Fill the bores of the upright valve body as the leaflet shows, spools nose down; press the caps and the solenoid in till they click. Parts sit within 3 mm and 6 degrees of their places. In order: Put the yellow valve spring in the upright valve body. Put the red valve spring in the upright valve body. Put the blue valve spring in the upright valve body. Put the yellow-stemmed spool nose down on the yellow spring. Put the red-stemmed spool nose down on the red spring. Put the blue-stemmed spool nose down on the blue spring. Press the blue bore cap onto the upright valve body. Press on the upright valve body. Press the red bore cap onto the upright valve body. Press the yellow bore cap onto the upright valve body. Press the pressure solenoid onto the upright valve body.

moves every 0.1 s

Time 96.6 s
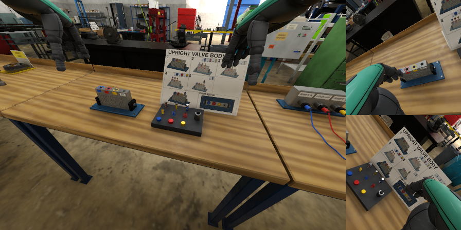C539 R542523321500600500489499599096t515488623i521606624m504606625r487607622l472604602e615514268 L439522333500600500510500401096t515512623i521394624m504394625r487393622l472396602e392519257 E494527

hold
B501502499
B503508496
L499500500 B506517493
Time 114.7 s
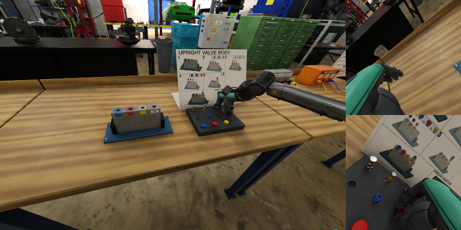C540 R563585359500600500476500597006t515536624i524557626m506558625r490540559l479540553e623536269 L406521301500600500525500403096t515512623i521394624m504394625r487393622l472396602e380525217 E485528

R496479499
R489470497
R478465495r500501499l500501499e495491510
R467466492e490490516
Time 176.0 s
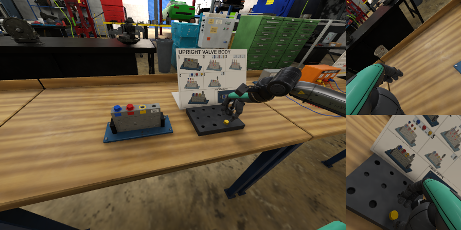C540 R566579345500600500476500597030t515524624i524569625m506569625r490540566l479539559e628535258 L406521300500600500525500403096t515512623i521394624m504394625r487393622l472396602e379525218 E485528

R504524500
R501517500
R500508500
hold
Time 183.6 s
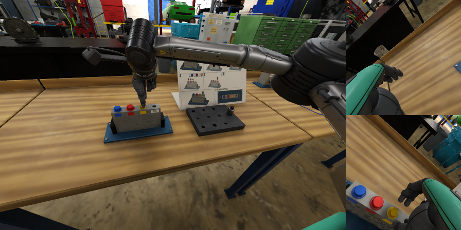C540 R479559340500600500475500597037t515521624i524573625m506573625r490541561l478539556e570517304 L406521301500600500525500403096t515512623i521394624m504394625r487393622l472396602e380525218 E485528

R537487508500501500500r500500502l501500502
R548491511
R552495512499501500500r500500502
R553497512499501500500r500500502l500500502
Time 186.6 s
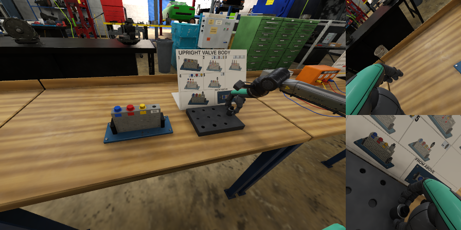C540 R576583363500600500485500599030t515524624i523569625m506568625r490540566l478539559e624535266 L406522301500600500525500403096t515512623i521394624m504394625r487393622l472396602e380525217 E485528

Ri500497500m500496500
Rt500503500i500496500m500495500
Rt500505500i500495500m500494500
Rt500501500m500499500
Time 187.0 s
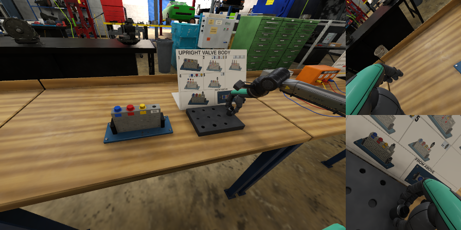C540 R576583363500600500485500599023t515526625i524565626m506564626r490540566l478539559e624535266 L406522301500600500525500403096t515512623i521394624m504394625r487393622l472396602e380525217 E485528

R500500499t500506498i500498499m500497498
Rt501518495i499494498m500492496r500501498l500500498
Rt503529490i498488496m499486494r500500497l501500497
Rt503530488i498486495m499485493r500500497
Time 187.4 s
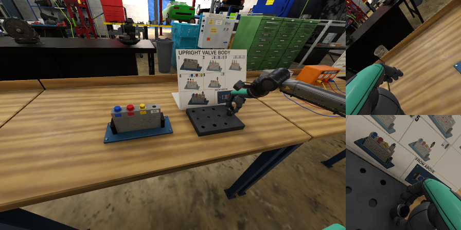C540 R576583363500600500485500599020t515529624i523564625m506564625r490540564l479539557e624535266 L406522301500600500525500403096t515512623i521394624m504394625r487393622l472396602e379525217 E485528

Rt503530488i498485495m499484493r500500497l501501498
R500496500r500500497l501501498
R500490500t502522493i498488497m500487495r500500497l500500498
R499479500t502520493i498489496m500488495r500500497l500500498
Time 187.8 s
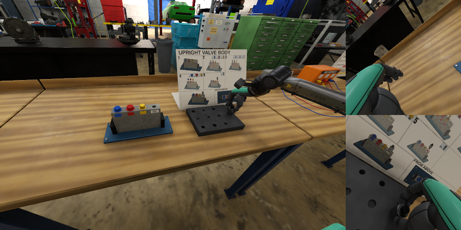C540 R576580363500600500486500599020t515529624i523564625m506564625r491540560l479540554e624535266 L406522301500600500525500403096t515512623i521394624m504394625r487393622l472396602e379525217 E485528

R496468499l500500498
R488462497500499500500t502522492i499488496m499487494r500501497l500501498
R476460494t502526491i499487496m499486494l500501498
R465464492500499500500t503529489i498486495m499485493e492489515
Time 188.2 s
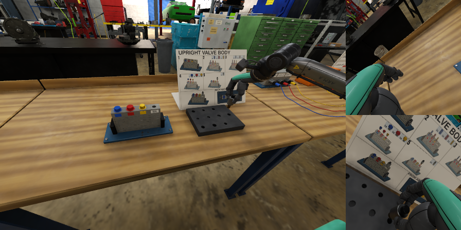C540 R569564361500600500485500599019t515529624i524564625m506563625r491541557l479541552e623533269 L406522301500600500525500403096t515512623i521394624m504394625r487393622l472396602e379525218 E485528

R458470491500498500500t503530488i497485495m500484493r499501499l500501499e491487518
R455475490
R453480489500499500500r499501499
R451482489500498500500
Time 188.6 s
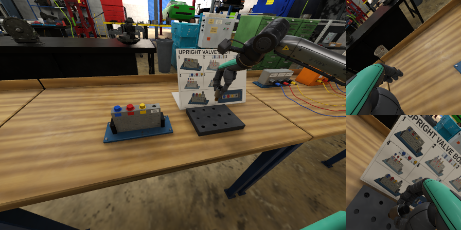C540 R550554357500600500483500598019t515529624i523564625m507563625r490542556l478542551e618528276 L406521301500600500525500403096t515512623i521394624m504394625r487393622l472396602e380525217 E485528

R451486488
R450487488500498501500
R450490488500498501500e476486523
R449492489500498500500e472484521
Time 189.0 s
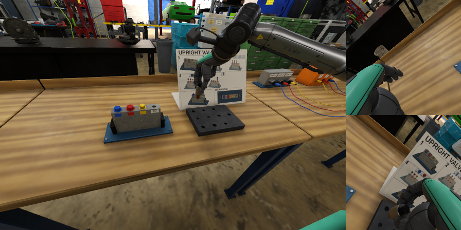C540 R528550352500600500480500598019t515529624i523564625m507563625r490542556l478542551e608523287 L406522301500600500525500403096t515512623i521394624m504394625r487393622l472396602e380525218 E485528

R449493489500498500500
R449496488
R450497488500499500500
R451500488500498500500
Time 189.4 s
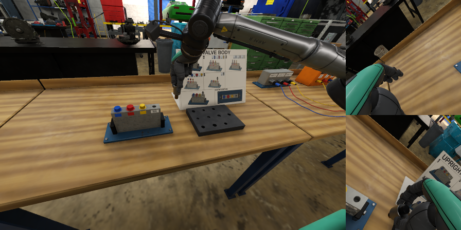C540 R509549347500600500478500598019t515529624i523564625m507563625r490542556l478542551e594518296 L406521301500600500525500403096t515512623i521394624m504394625r487393622l472396602e380525217 E485528

R453502489
R458505490501499500500
R466509492501499500500e474496509
R477512494e483497506
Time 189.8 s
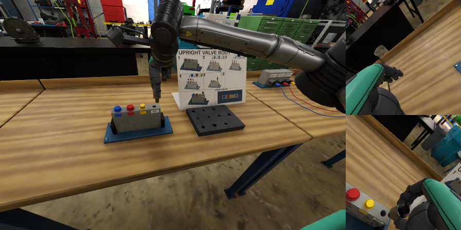C540 R490552342501600500476500597019t515529624i523564625m507563625r490542556l478542551e580515301 L406522301500600500525500403096t515512623i521394624m504394625r487393622l472396602e380525217 E485528

R489511497500499501500
R497509499
hold
hold
